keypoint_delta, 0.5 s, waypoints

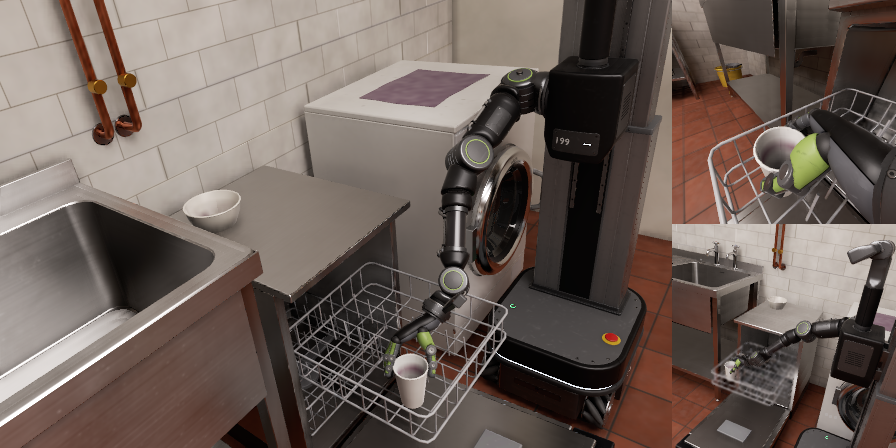R 61 840 812, -5 75 -67, -100 0 8, 73, tips 16 7 113, 25 98 110, 6 94 115, -11 95 111, -29 97 91. Camera 1175, -6 50 87, 99 12 0

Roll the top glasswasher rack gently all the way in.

R500484509511499499490499501t500491500i500502500m500508500r500505499l500500500
